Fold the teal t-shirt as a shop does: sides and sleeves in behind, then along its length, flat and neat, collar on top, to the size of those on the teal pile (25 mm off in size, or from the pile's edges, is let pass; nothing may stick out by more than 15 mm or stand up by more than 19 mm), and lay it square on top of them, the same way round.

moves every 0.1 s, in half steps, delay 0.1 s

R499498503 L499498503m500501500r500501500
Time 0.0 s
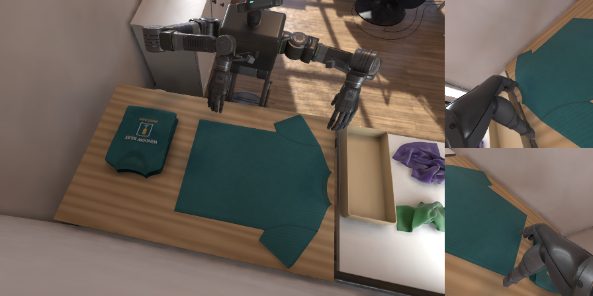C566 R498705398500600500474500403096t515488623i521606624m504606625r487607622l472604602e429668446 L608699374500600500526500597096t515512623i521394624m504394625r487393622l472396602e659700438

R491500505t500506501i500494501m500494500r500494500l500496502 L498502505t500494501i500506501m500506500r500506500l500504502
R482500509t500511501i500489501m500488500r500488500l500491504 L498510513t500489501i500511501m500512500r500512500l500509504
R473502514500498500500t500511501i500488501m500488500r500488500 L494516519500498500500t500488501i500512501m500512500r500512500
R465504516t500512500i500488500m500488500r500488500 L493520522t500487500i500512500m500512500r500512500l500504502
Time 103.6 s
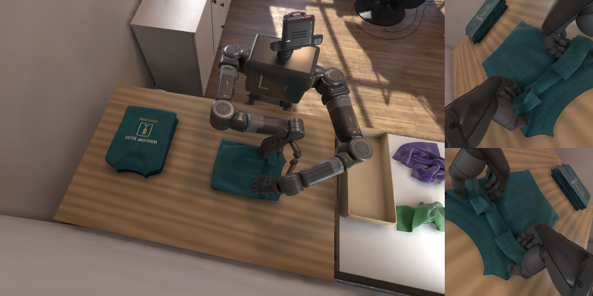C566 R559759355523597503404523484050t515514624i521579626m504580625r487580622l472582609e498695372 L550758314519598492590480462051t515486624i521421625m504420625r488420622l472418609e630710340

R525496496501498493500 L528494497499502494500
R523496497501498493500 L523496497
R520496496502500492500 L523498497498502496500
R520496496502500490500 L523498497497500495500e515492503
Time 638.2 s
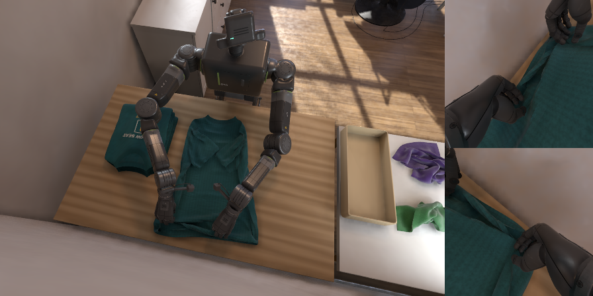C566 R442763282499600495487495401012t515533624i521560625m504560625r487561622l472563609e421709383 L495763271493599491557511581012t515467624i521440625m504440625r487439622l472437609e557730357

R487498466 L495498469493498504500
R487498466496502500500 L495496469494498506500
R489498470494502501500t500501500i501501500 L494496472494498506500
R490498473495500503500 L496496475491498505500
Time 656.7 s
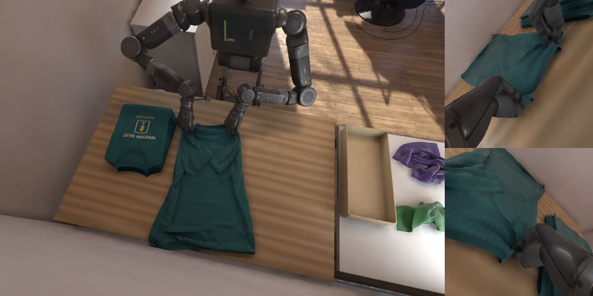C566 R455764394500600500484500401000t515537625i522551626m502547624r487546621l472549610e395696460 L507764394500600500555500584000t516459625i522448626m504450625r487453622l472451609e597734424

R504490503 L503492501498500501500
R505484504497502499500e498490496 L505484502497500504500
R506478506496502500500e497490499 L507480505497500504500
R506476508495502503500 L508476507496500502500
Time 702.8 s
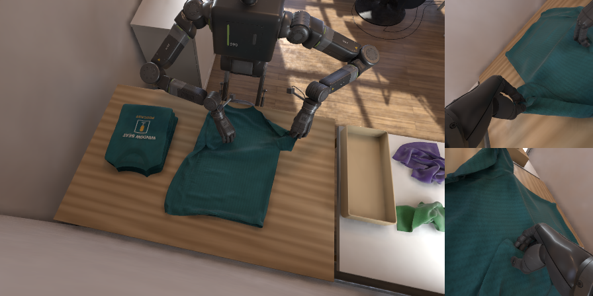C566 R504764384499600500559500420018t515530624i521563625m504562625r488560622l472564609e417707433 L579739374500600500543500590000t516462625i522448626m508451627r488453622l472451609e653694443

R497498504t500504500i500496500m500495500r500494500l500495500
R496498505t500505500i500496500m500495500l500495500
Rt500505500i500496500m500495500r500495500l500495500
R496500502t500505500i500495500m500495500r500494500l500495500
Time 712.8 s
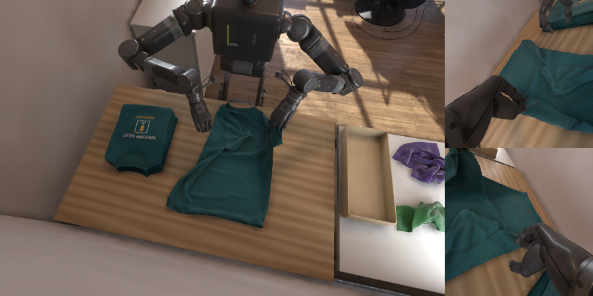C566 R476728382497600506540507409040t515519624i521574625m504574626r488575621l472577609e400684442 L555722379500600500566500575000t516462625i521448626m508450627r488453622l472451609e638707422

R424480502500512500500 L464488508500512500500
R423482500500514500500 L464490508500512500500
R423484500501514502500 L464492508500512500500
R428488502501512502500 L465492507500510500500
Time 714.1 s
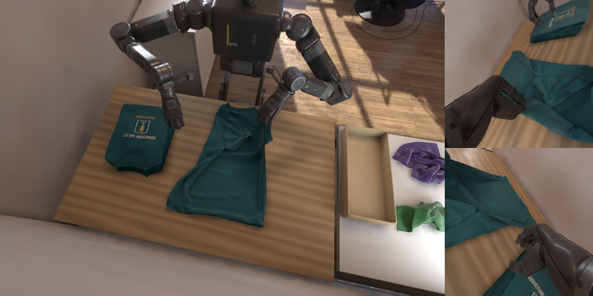C566 R449722382498600507525507404040t515519624i521574625m504574626r488575621l472577609e390679460 L542719382500600500576500565000t516462625i521448626m508450627r488453622l472451609e626711412

L503498501
R501498502
hold
hold
hold
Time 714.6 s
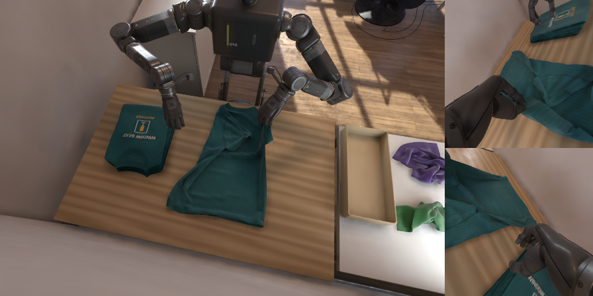C566 R450723382498600507525507404040t515519624i521574625m504574626r488575621l472577609e390679460 L543719381500600500576500565000t516462625i521448626m508450627r488453622l472451609e627711412

hold
R498496501 L484502504500502500500
R496496500 L467506506500506500500
R492494498 L455510508501508497500
R492494498 L450512508501510497500
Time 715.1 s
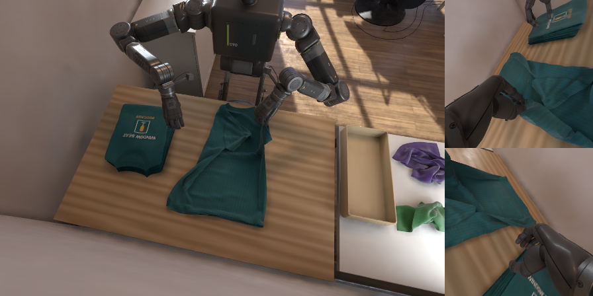C566 R449722382498600507525507404040t515519624i521574625m504574626r488575621l472577609e390679460 L538720382500600500578500563000t516462625i521448626m508450627r488453622l472451609e624712410

R490494498 L446516508502510499500
R490494498 L444520509502510499500
R490492498 L440526511501512497500
R490492498 L440528511503512496500
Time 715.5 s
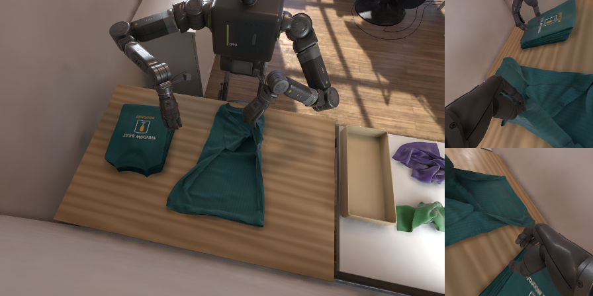C566 R447721381498600507525507404040t515519624i521574625m504574626r488575621l472577609e390679461 L526724384502600502582497557000t517462625i521448626m508450627r488453622l472451609e613715405

R489492497 L438534510504512495500
R489492497 L438542510503512494500
R487492498 L439548509503510494500
R488492499 L442550510503510494500
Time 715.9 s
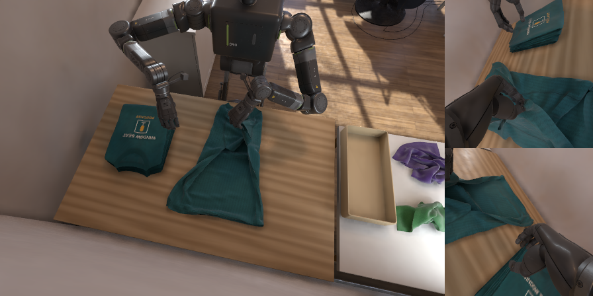C566 R444720381498600507526507404040t515519624i521574625m504574626r488575621l472577609e390678462 L512733386507600504587492549000t517462625i521448626m508450627r488453622l472451609e600719402

R490492498 L448552509503510494500
R492492498 L455552508503508494500
R492492498 L460552505502508492500
R492492498 L464550505504506491500
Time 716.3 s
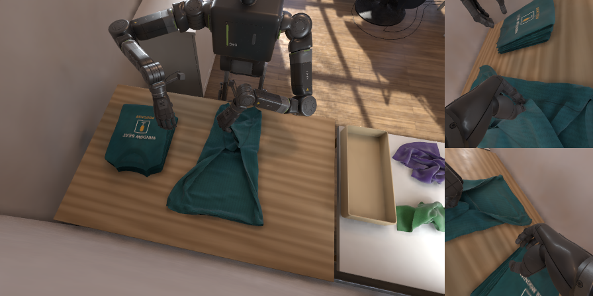C566 R441719380498600507526507404040t515519624i521574625m504574626r488575621l472577609e389677463 L501744388513599507589485543000t517462625i521448626m508450627r488453622l472451609e590723402

R493492499 L471546504504506491500
R493494499 L473544505503504494500
R496494500 L479540502502504495500
R497494499 L486534503502504495500
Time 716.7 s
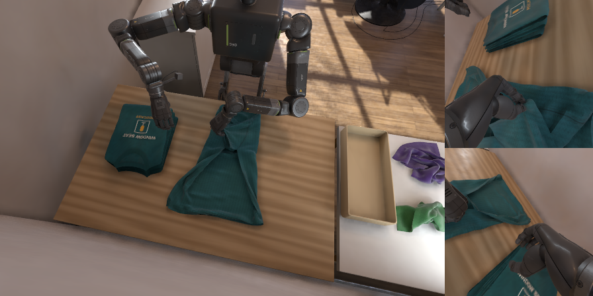C566 R439718379498600507525507404040t515519624i521574625m504574626r488575621l472577609e389677464 L494756389521597509590477538000t516462625i521448626m508450627r488453622l472451609e581725403

L492518502
hold
L503498501500500500500
hold
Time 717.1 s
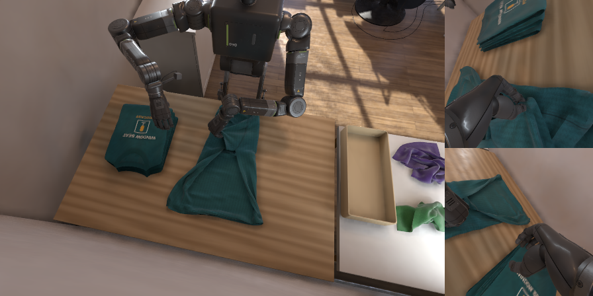C566 R439718379498600507525507404040t515519624i521574625m504574626r488575621l472577609e389677464 L493759389522597509590476537000t516462625i521448626m508450627r488453622l472451609e579726403

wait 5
L501500502t503465483i498518492m497511494r499498500l499498500
L500502500t500485493i499502498m496498497r499489501l498490501
L500502500t499509499i501484501m496481499r499479501l499478501
L500502500t499519499i500482500m497477499r500480500l500477500
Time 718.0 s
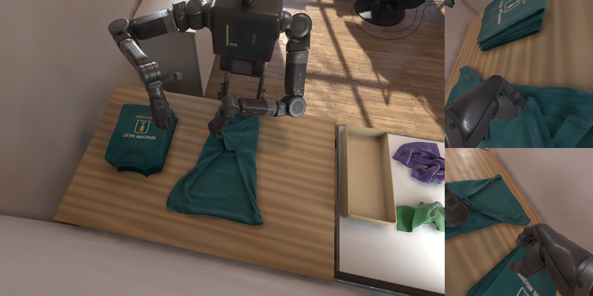C566 R439718379498600507525507404040t515519624i521574625m504574626r488575621l472577609e389677464 L493759389522597509590476537000t516461624i521445626m506448626r487447623l471445610e579726403

L500502500t499524500i500480498m498480499r501488499
L497502499t499514500i499489498m499490499r501491499l501492499
L497502499t500504500i500495499m500497500r500494499l501496499
L497500499499500503500
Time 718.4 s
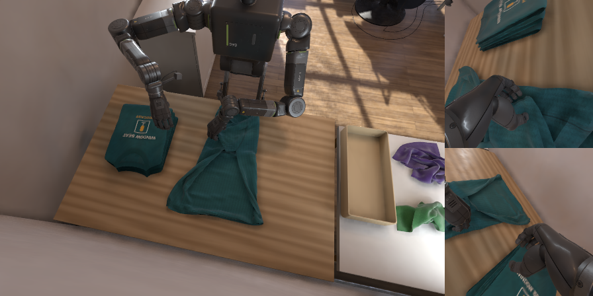C566 R439718379498600507525507404040t515519624i521574625m504574626r488575621l472577609e389677464 L492760388522597509590476537042t515482624i521425625m504425625r488427622l472424609e578726403

L499498498i500501501r500498500
L499498498499500503500
L496498497497500504500i500501500
hold
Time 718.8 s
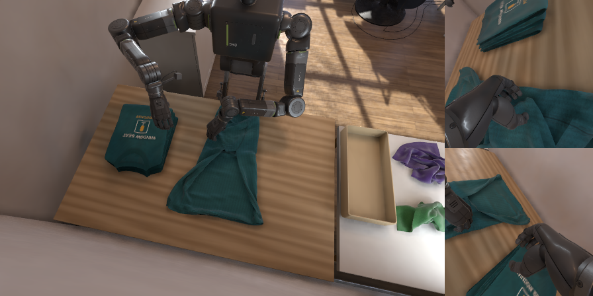C566 R439718379498600507525507404040t515519624i521574625m504574626r488575621l472577609e389677464 L491760388521597509590477537040t515481624i521426626m504426625r487425622l472423609e578726403

L497498499499500503500
hold
L500498500
hold
L501498502
hold
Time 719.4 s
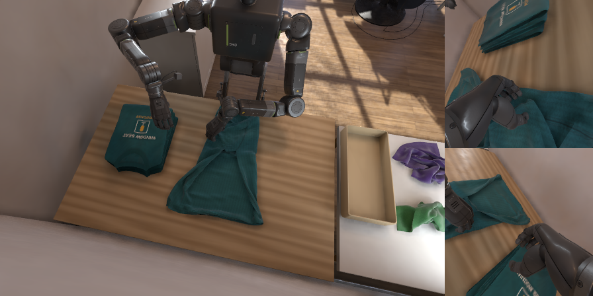C566 R439718379498600507525507404040t515519624i521574625m504574626r488575621l472577609e389677464 L490760387519598508590479537040t515481624i521426625m504426625r487425622l472423609e578726404

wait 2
L503484501499498503500
L504470500498496505500
R505498502 L506462499497496506500
R507498501 L507462501497498506500
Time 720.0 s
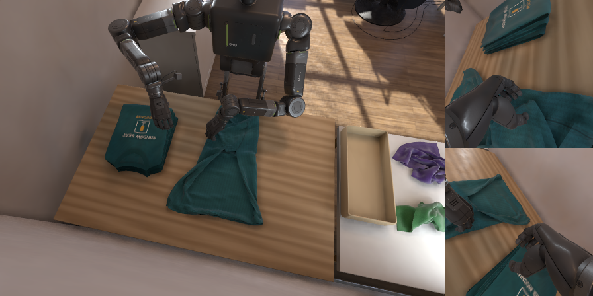C566 R439718379498600507525507404040t515519624i521574625m504574626r488575621l472577609e389677464 L490757387517598508590481539040t515481624i521426625m504426625r487425622l472423609e579726403

R507498501 L506460499497498506500
R507496501 L508462498498496505500
R512496501500504500500 L513462495497492504500
R516496501500508500500 L523462492497486504500
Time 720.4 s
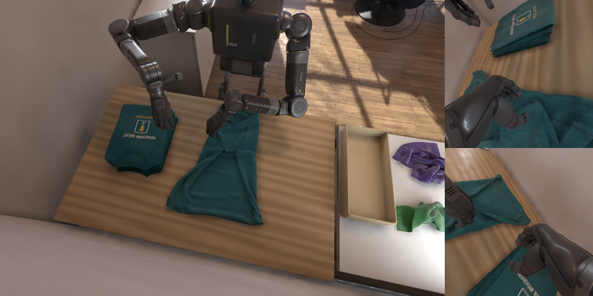C566 R440718379498600507525507403040t515519624i521574625m504574626r488575621l472577609e390677462 L491749386512599506590486542040t515481624i521426625m504426625r487425622l472423609e581724402

R522494502500508500500 L536460488497484504500
R524492503500508500500 L547458482497484504500
R529492503500508500500 L557458479497482504500
R530492502500508500500 L561458479499482503500
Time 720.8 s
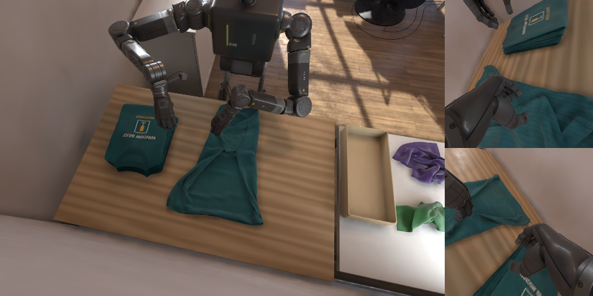C566 R443717379499600507520507402040t515519624i521574625m504574626r488575621l472577609e390677460 L498741384509599505585489551040t515481624i521426625m504426625r487425622l472423609e585723401

R530490502500508500500 L563458478499484503500
R530490502500508500500 L562460476497484504500
R530492502500508500500 L560460477499484503500
R529492503501508502500 L557460479500484500500
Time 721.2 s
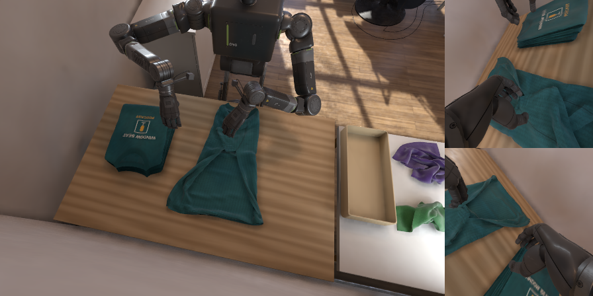C566 R450715379500600507513507401040t515519624i521574625m504574626r488575621l472577609e392677455 L512732378506600505577493563040t515481624i521426625m504426625r487425622l472423609e597719401

R528492501501508502500 L555460480500484500500
R526492502503508501500 L553462481502484499500
R528494501502508499500 L553464481501484497500
R528492501502508499500 L553464481501484497500
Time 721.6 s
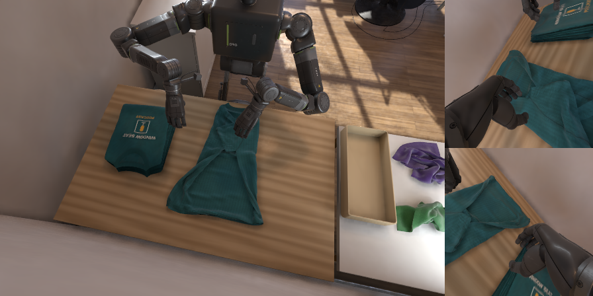C566 R455714379499600508508508401040t515519624i521574625m504574626r488575621l472577609e394677451 L522724374505600506570492571040t515481624i521426625m504426625r487425622l472423609e603716400

R526492502503508501500 L553464481502484499500
R528492501503508501500 L555464480502484499500e538462496
R528494501502508499500 L553464481502484499500e546452494
R526494502500508500500 L551466482501484497500e539460497
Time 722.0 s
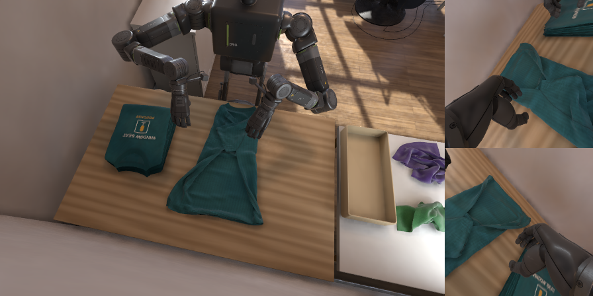C566 R461713379500600510502510400040t515519624i521574625m504574626r488575621l472577609e397677445 L534717369505600508561491579040t515481624i521426625m504426625r487425622l472423609e610710400

R517494502 L533478489
R505496502500502500500
R499498503
L497498504500500500500
